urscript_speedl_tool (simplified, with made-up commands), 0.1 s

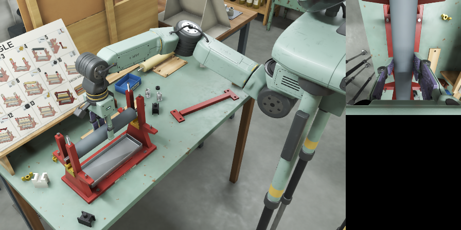R -220 760 761, 0 100 0, -76 0 65, 44. Base. Camera 928, 0 67 74, 100 0 0

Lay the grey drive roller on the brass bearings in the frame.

speedl(in_tool([0.004, 0.004, 0.092, 0.00, 0.00, 0.00]), a=5)
rq_move(182)
set_base([0.000, 0.000, 0.00])
